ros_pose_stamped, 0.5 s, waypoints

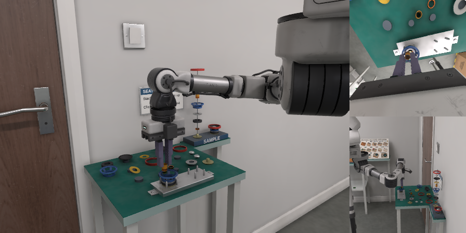R 595 18 81, 1 0 -100, -22 -98 0, 15. Base. Camera 121 467 354, 67 -70 -22, -73 -69 -2
pose: {position: {x: 0.5946, y: 0.0177, z: 0.0806}, orientation: {x: 0.994, y: -0.112, z: 0.005, w: 0.000}}
gripper: {position: 0.0152}
base: {forward: 0.0000, left: 0.0000, turn_left: 0.000}

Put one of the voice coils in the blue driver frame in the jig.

pose: {position: {x: 0.5846, y: 0.0137, z: 0.0606}, orientation: {x: 0.994, y: -0.111, z: 0.002, w: -0.001}}
gripper: {position: 0.0132}
base: {forward: -0.0001, left: -0.0001, turn_left: 0.000}
